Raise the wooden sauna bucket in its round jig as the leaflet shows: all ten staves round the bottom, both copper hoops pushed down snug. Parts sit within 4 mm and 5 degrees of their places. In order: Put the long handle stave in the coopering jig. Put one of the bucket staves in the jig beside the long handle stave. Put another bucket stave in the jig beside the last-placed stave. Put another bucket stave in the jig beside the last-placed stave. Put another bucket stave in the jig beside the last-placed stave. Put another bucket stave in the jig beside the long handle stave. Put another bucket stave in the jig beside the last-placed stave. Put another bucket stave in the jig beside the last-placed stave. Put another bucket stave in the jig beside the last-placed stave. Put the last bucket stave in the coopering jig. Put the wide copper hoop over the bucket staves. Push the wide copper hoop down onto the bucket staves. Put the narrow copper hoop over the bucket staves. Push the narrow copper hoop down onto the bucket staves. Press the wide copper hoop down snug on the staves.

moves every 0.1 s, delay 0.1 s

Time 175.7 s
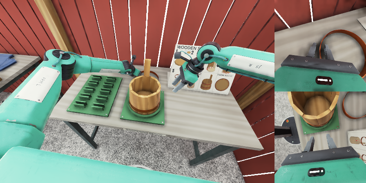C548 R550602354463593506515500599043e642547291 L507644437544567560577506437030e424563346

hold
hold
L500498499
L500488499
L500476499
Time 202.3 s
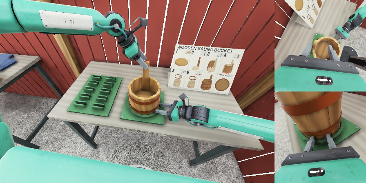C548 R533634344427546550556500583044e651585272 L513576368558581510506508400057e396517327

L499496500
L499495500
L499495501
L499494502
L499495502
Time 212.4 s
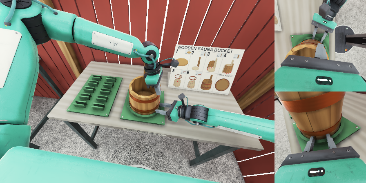C548 R533636345428548550556500583043e651585273 L531604343531594484463497407000e426522340

L502506496
L502506496
R501500499
L501506497
hold
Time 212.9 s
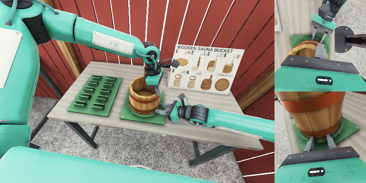C548 R534636345428548549556500583043e651585273 L531604342531594484463497407000e427522340

R500500499
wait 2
L501506498
hold
L502506497
R501500499 L503506497
hold
L502506498
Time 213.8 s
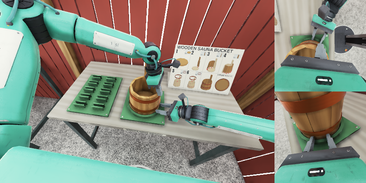C548 R534636345428548549556500583043e651585273 L532604342531594484463497407000e427522340

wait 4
R501500499
hold
hold
R502501499499500500500e500493503 L502506498
R502502498499500499500 L503506498
R503502498498500497500
R505502496496500495500
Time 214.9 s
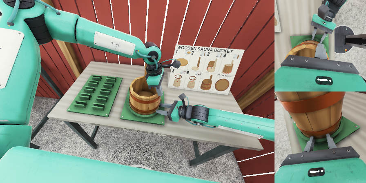C548 R534636345428549549556500583044e651583273 L533604342531594484463497407000e428522341

R508501494495500494500
R510500493495500493500
R510496492496500494500
R510494492496500494500
R507496494
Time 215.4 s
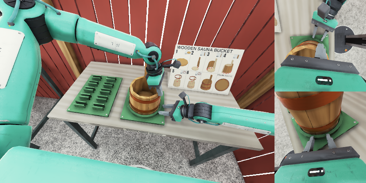C548 R538635342433559545556500583043e652575275 L533604342531594484463497407000e428522341

hold
hold
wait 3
R499500500
hold
hold
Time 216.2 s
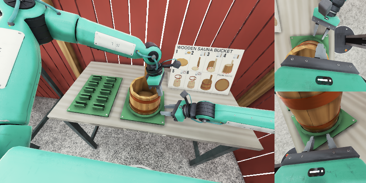C548 R540634341435562544556500583043e653572274 L533604342531594484463497407000e428522341

hold
L501504498
L501503498
L501502498
L501500498
L501499498
L501497499
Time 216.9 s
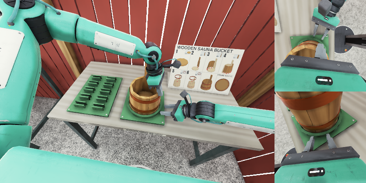C548 R540634341435562544556501583043e653572274 L533604342531594484463496407000e428522340

L500495499
L499493499
L499491499
L499489499
hold
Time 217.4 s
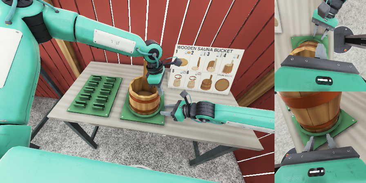C548 R540634341435562544556500583043e653572274 L533601341531594484463496407000e427521340

hold
hold
hold
R499500500 L497502501
R498501500 L494504502
R498501501499500499500 L493507502
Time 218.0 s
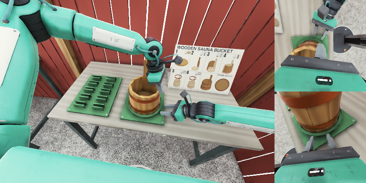C548 R540634341435562544556501583043e653572274 L532599342531594484463496407000e427521340

R497502501499500498500 L494507502
R496502502499500498500 L496507501
R494503502499500498500 L498506500
R494502503499500498500e494496512 L499506499e501500500
R494502503499500498500e494495512 L499506499
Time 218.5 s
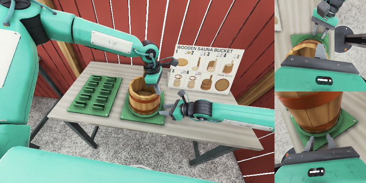C548 R538635342437564543556501583043e651572277 L530603343531594484463496407000e425523340

R494502503499500498500e494499510 L499505499
R495502502498500498500 L499506499
R496502502 L500506498
R496501503 L501506498
R496501502 L502506497
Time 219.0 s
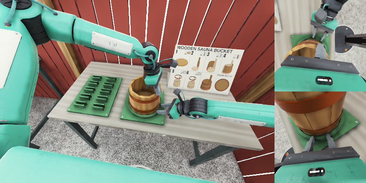C548 R535637344439567541556501583043e649571282 L530604343531594484463497407000e426523340

R497500501501500501500 L503506497
R497500501502500503500 L504506497
R496500502503500505500 L503506498
R496500502505499507500 L503506498
R495500502506499508500 L503507498
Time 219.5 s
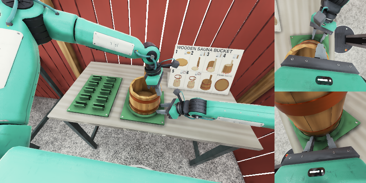C548 R535637345437565543557501582043e649573282 L531604343531594484463497407000e427522341

R495499502507499509500 L503507498
R494499502507500509500
R494499503505500506500
R494500503502499503500
hold
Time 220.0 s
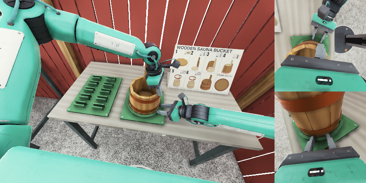C548 R535636345430552548557500582043e651581275 L532604342531594484463497407000e427522341

hold
R497499501499500499500
R499499499497500496500
R501500498495500492500e497480514
R503500497492500489500
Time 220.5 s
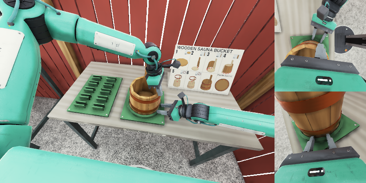C548 R535636344431555547557501582043e651579276 L532604342531594484463497407000e428522341

R503500498491500487500 L499507499
R502500499491499486500
R499501500492499489500
R498501501495500492500
R497501501497500496500
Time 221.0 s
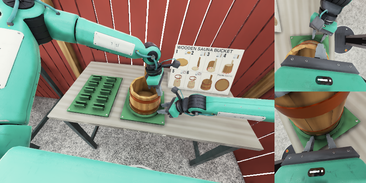C548 R536636344445575536556501583043e646565288 L532604342531594484463497407000e428522340

R497501501499500499500
R497501502502500504500
R498500501505500507500
R499500500507500509500e509515485
R498499500507500510500
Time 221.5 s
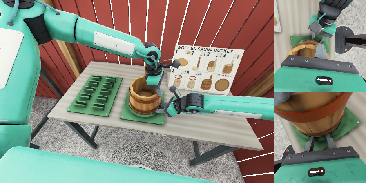C548 R535636345443573538556501583043e646567287 L532604342531594484463497407000e427522340

R499500500505500507500
hold
hold
hold
R499500500501500503500
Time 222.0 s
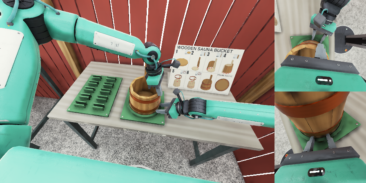C548 R534636345437565542556500583043e648572283 L532604342531594484463497407000e427522340

R498500501503500505500
R498501501505500506500
R498500500505500507500
R498500500505500507500
R498500501504500507500
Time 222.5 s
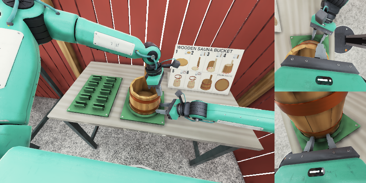C548 R534636345432557546556500583043e650577279 L532604342531594484463497407000e427522340

R498499500503500506500
R498498500503500505500
hold
R498497501
R498496501
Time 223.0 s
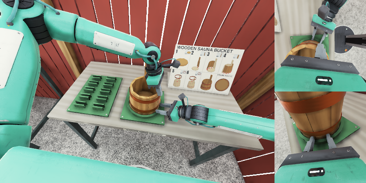C548 R534636345428548549556500583044e651583274 L532604342531594484463497407000e427522340

hold
hold
R498495501
L501508498
R497494501
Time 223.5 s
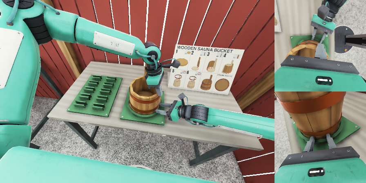C548 R534636345428549549556500583044e651583274 L532604342531594484463497407000e427522340

L500509498
R497494501
R498496501
L501509498
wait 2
R499498500
R499500500e500497502 L501508498
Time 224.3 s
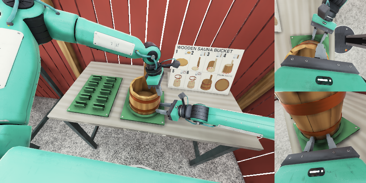C548 R534635345428549549556500583044e651582274 L532604342531594484463497407000e427522340

R500501499500500500500e500497502
R501502498499500499500 L501507498
R503502497498500498500
R505501497498500496500 L500506498
R507500495497500495500
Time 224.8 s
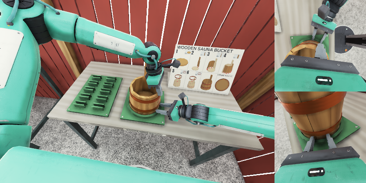C548 R534635345428550548556501583043e651580275 L532604342531594484463497407000e427522340

R509499493496500494500
R512496491495500493500
R513494491495500493500
R509496493
R503499497499500498500
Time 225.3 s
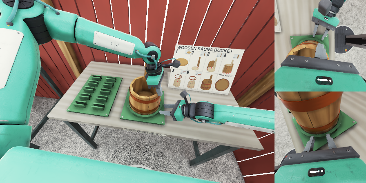C548 R539633341434561545556500583043e653570275 L532604342531594484463497407000e427522340

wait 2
L500504498
L500503498
L500502498
L500500499
L500499499
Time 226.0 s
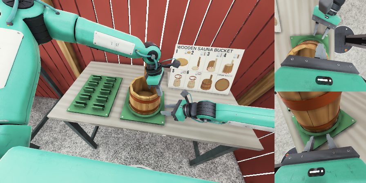C548 R540633341435562544556500583043e653569275 L532604342531594484463496407000e427522340

L500497499
L499495499
L499493499
L500491499
L500490499
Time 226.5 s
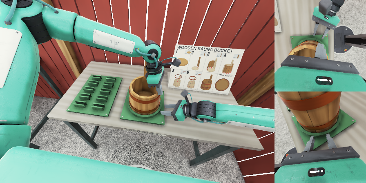C548 R540633340435562544556500583043e653569275 L532602342531594484463496407000e427522340

L499493499
hold
hold
hold
R502494497500500500516e502490499 L493493501500498499540
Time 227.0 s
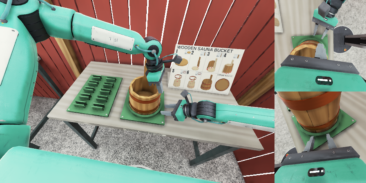C548 R540633340435562544556500583043e653569275 L532599342531594484463496407000e426520339

R506488495e503484496 L485486502499497498540
R508483494499499499500e505480493 L475485501499494496540
R509481493498499498500e505476493 L467490500499492495529
R511478493498499497500e506473491 L459494500498490494500
R513475493498499497500 L452496498498489494500
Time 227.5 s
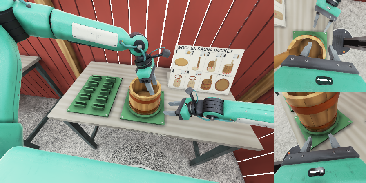C548 R544626338436564542556501583059e655561272 L521594343538591486472497404060e414519336

R515471493498498497500 L448496498498488493500
R517468491498498497500 L446497498499487493500e435513466
R517466491498498496500e507479476 L446497499499487492500e437515461
R518466491498498496500e507483476 L447496499499488492500e440519457
R517465491498498497500 L447496499499488493500e443523454
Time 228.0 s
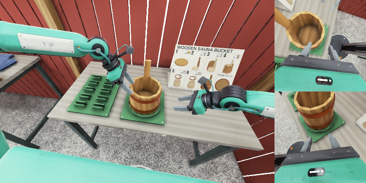C548 R553610334439569538553500585059e659549262 L494592343553585494494497400060e381524321

R517467491497498497500 L447496499500488493500e446528449
R516469492497498497500 L448496499501488493500e453531447
R515472493498499497500 L450497500501488493500e459532446
R513477494499499497500 L455497500501489494500
R510483494499499498500 L463497500501491495500
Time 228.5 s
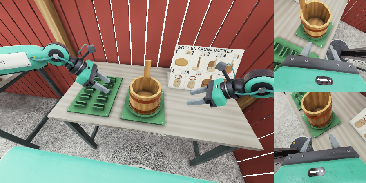C548 R562593330442574534551501586059e662544249 L464590343564576508517497402060e351543288

R506489497 L476498500500495497500
R503495498 L488499500
hold
hold
hold
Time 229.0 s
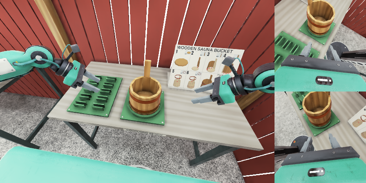C548 R564590329442575533550501586059e662544247 L457589344566575511521496402060e347548281

hold
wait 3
L501500499
hold
hold
hold
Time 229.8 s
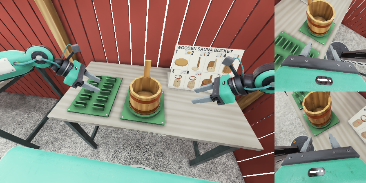C548 R564590329442575533550501586059e662544247 L458589344565575511521496402060e347548281

hold
hold
hold
hold
hold
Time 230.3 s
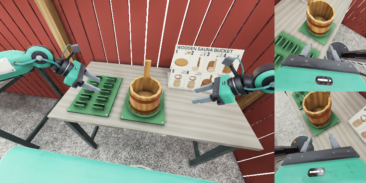C548 R564590329442575533550501586059e662544247 L458589344565575511521496402060e347548281

hold
hold
hold
hold
hold
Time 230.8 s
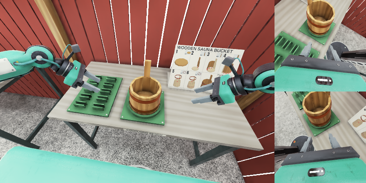C548 R564590329442575533550501586059e662544247 L458589344565575511521496402060e347548281

done
